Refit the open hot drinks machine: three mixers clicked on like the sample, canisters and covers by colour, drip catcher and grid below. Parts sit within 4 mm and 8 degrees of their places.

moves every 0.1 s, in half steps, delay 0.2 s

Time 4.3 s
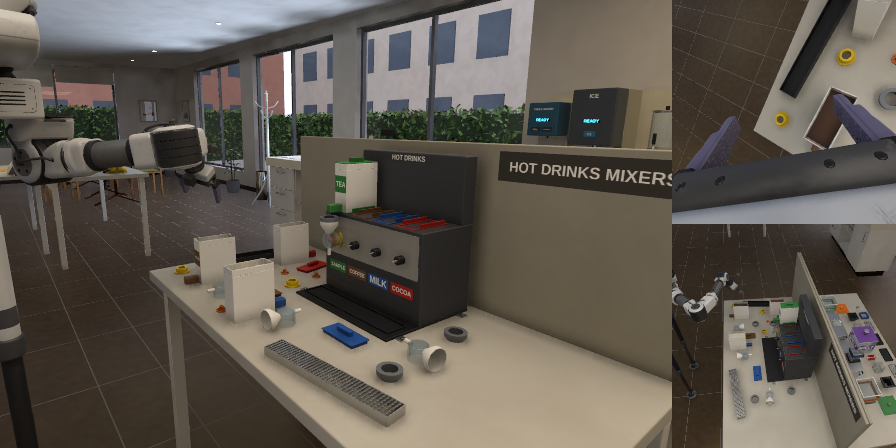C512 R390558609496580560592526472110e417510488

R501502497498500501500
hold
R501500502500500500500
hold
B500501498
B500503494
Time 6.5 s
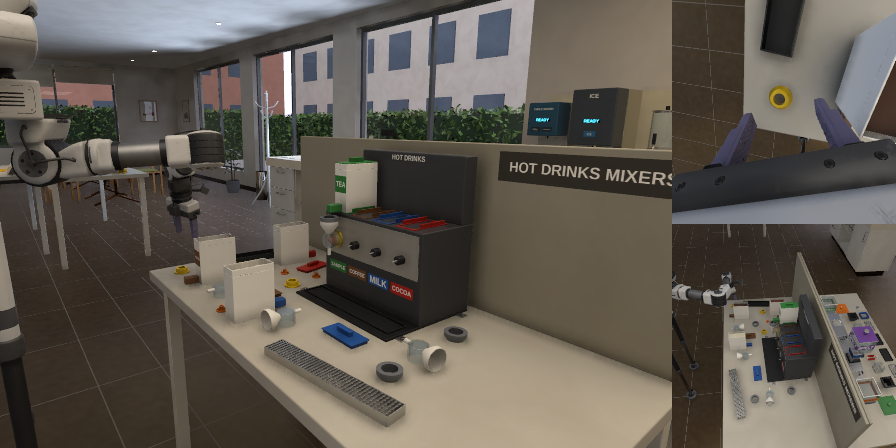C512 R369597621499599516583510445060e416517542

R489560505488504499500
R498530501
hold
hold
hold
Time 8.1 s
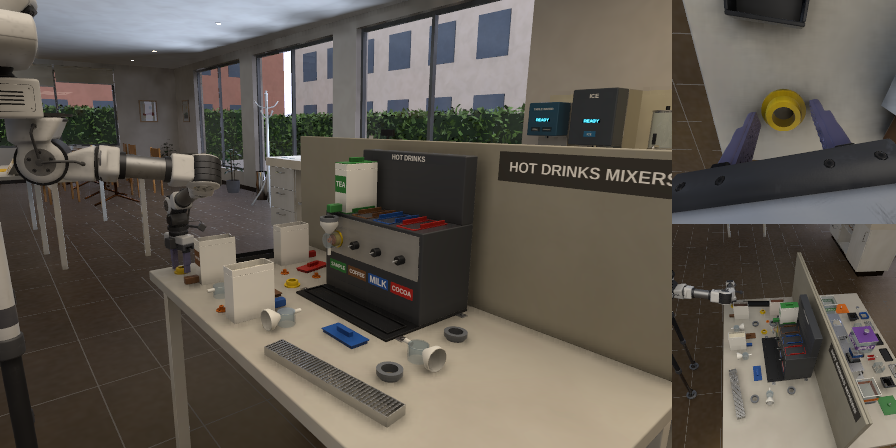C512 R364624622499600500580500440053e410531554

hold
hold
R503474501500502500500
R506442499504504498500
R520410495509510491500e516440477
R537390489516516483500
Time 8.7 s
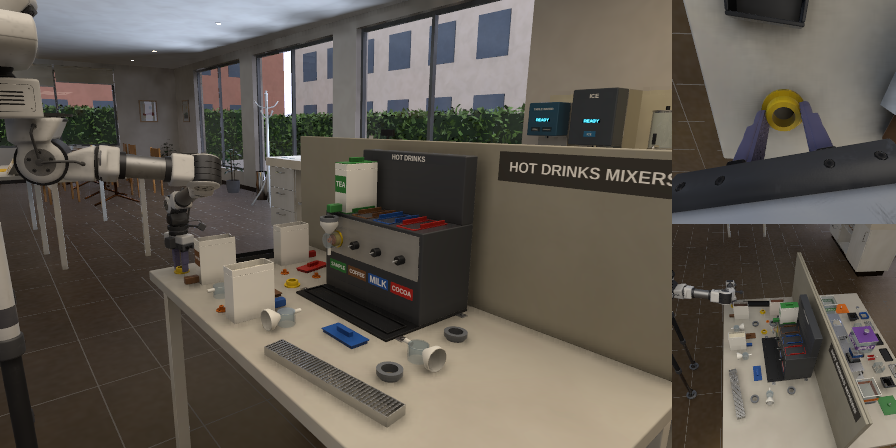C512 R364620623500600500579500439037e412528552

R555384485521520479500
R571390482524522475500e518416436
R586400477526522470500e512418432
R599412471526518466500e510428422
R610436461525514464500e508446414
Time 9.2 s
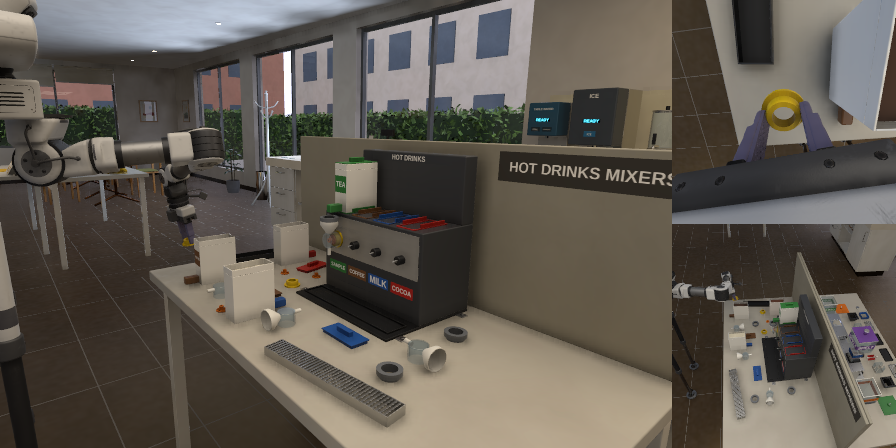C512 R378591619519597517568499427037e417506537

R620456454526510461500e506460409
R623480446525502459500e505478403
R618498440523496460500e503494399
R610508433520490462500e500508392
R601508432519486465500e493516386
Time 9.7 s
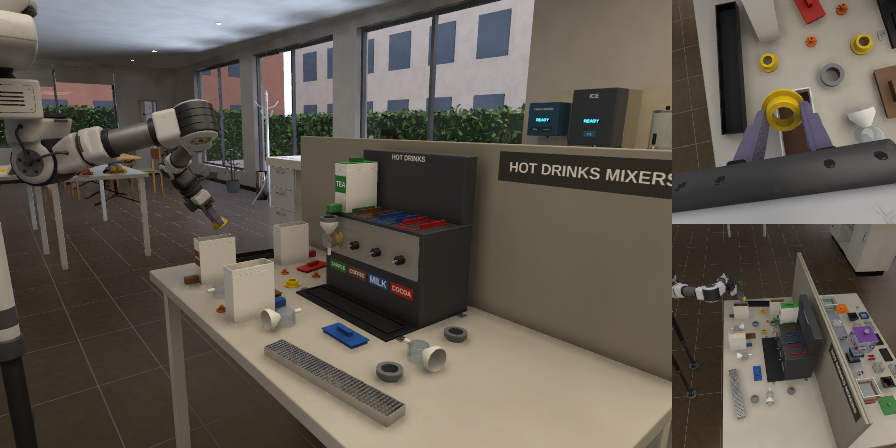C512 R405579609549580534560496420037e418497517

R581500446513488476500e487508407
R557494462507494488500e486498434
R531494481502498495500
hold
hold
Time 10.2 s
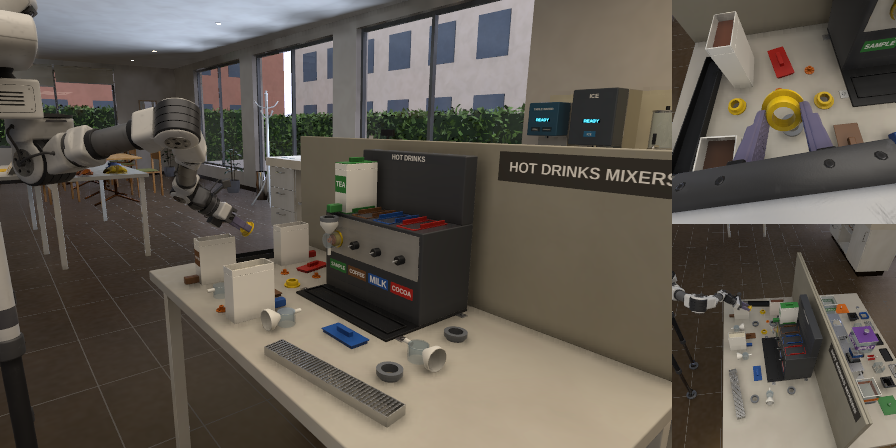C512 R429579594563560549565492425037e416499492

hold
B501498500
B503493500
B506485500
R502500499 B508476500
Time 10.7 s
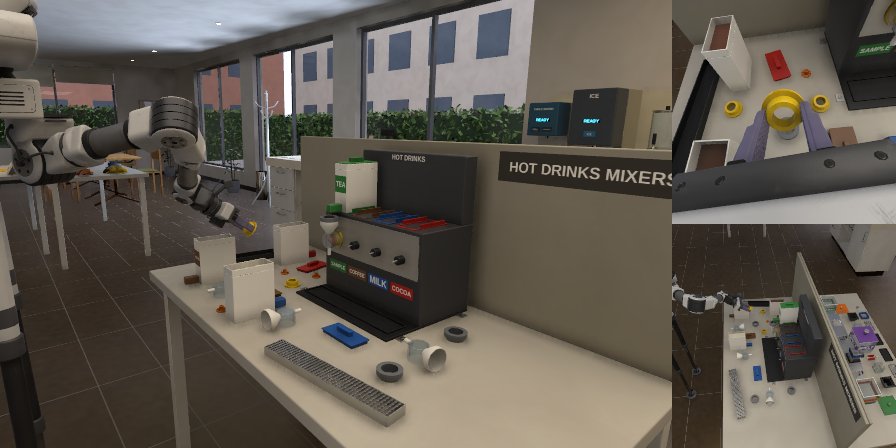C512 R430579594564559549566492425037e416498491

B511470500
B513465499
B514463499
B514462500
B513463501
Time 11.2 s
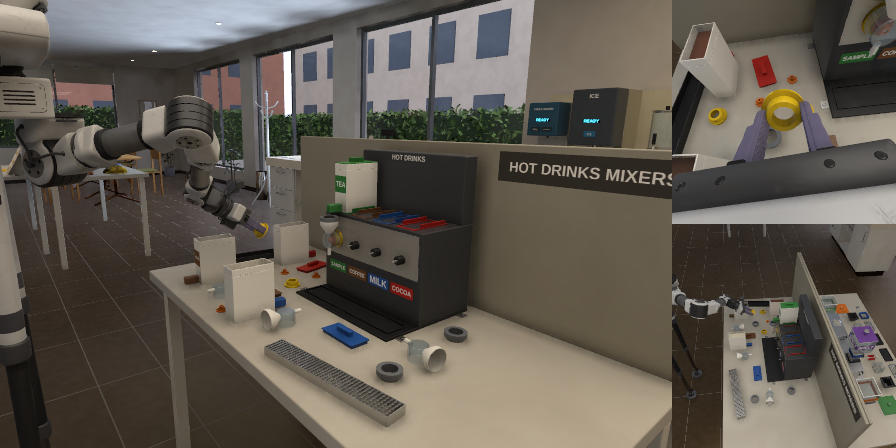C512 R442579586564559549565492425037e428498483

B512466500
B511472500
B508479500
B505486500
hold
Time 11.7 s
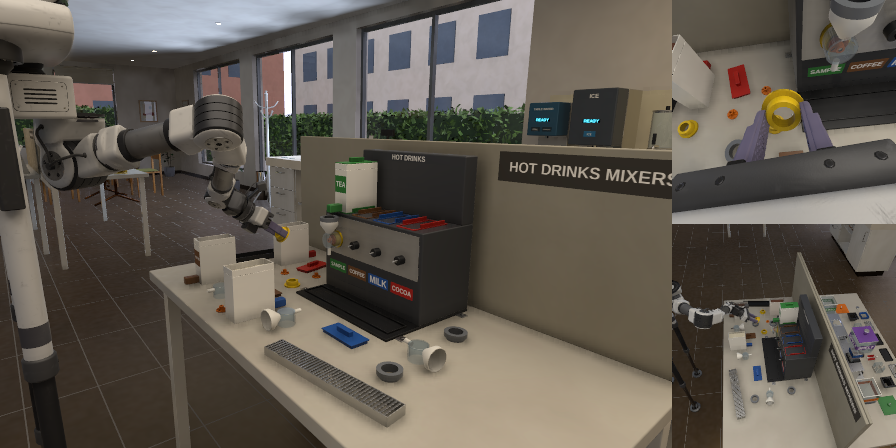C512 R460579575564560549566492425037e446498471

hold
hold
hold
hold
hold
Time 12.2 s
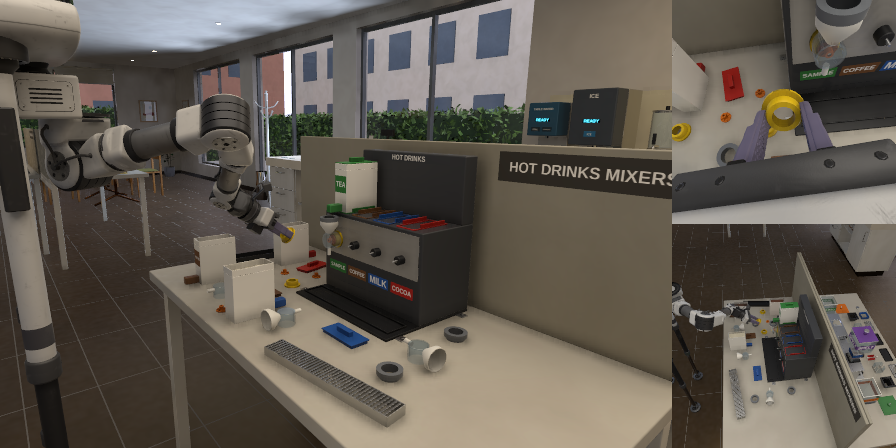C512 R462579574564560549565492425037e448498471

hold
R516496482499500494500
R535490457498498487500
R556478431500496476500e473486429
R571468416503494465500e462490410
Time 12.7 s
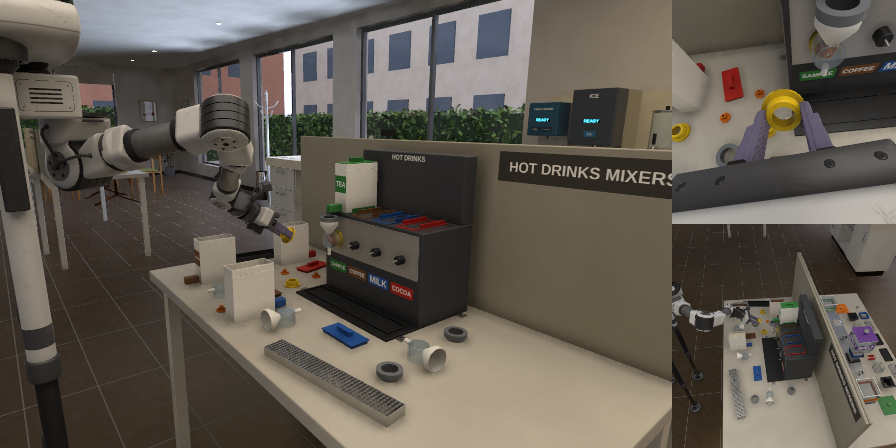C512 R464579571565558549565490425037e446498466

R584468411510492464500e452512394
R590474415518494467500e448546385
R596492432531496472500e451608393
R593514454542498476500e455662410
R575540486550500483500e463700454
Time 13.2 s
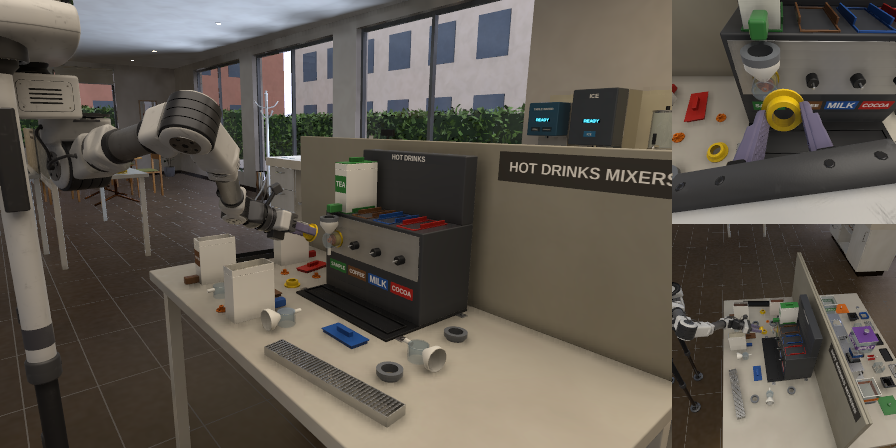C512 R486571550576532557564479426037e434507439

R555558514550504489500e469702495
R539554530533504495500
R530540535
R518520525503500501500
R505506511
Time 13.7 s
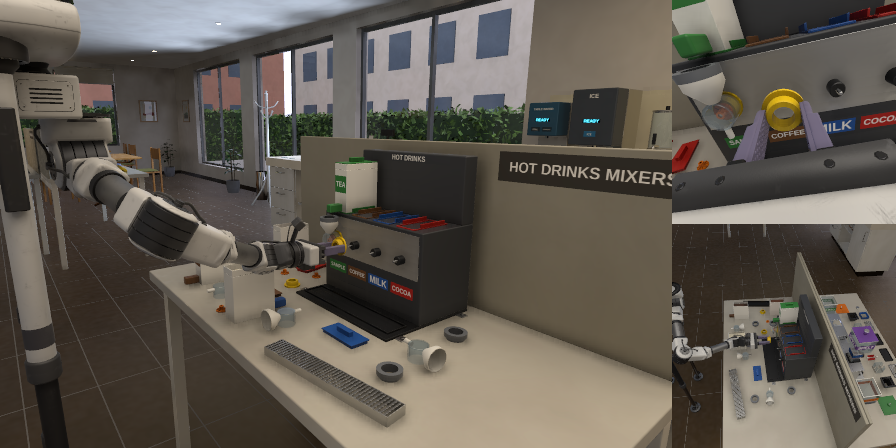C512 R502580549579501561561499421037e428544435

hold
hold
hold
hold
R508496512501500497500
R516494524503500496500
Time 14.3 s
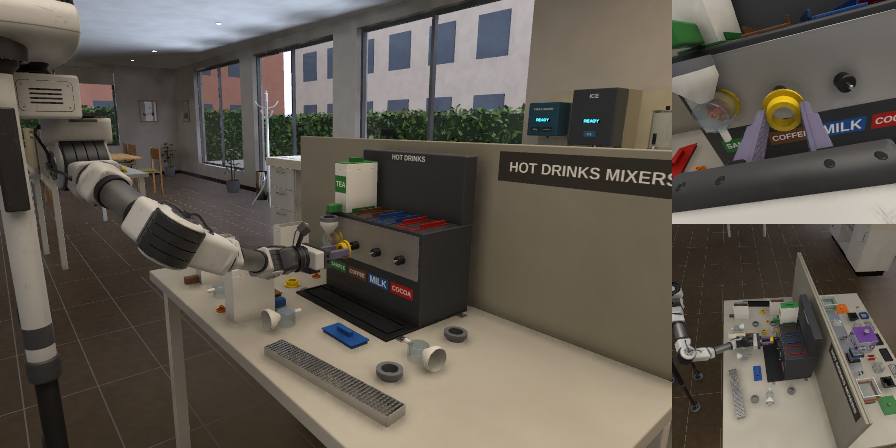C512 R504583552579501561561500421037e430547438

R522496527
R525498521502502499500e518500525
R525498519
R524500518
R521500517
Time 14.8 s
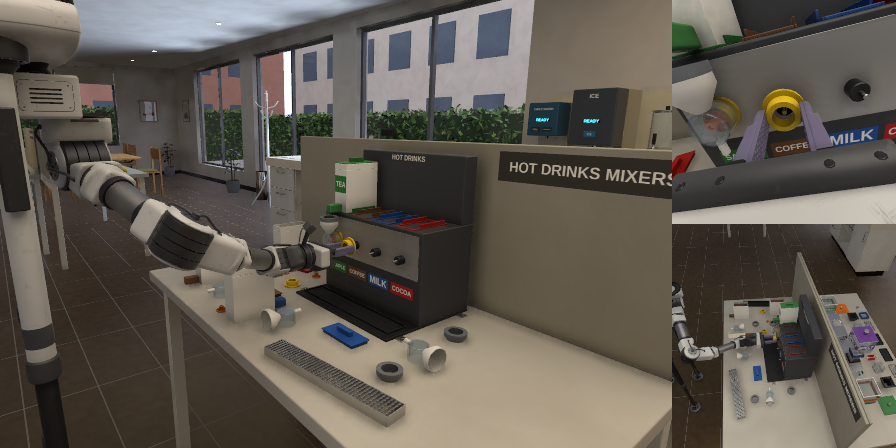C512 R509582557580499561561500420037e433549443

R518500516
R517500512
R517500512
R518500514
hold
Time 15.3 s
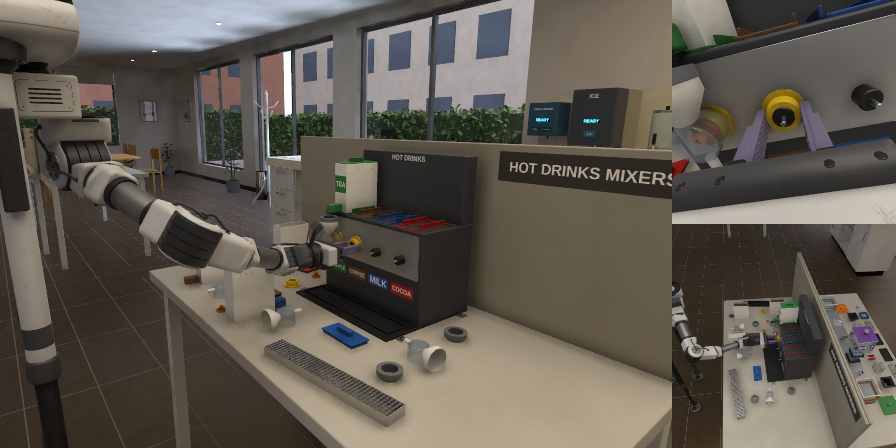C512 R513582560580498560560500420037e435550447

hold
R506500504e506492504
R499500498
R496500497
hold
hold
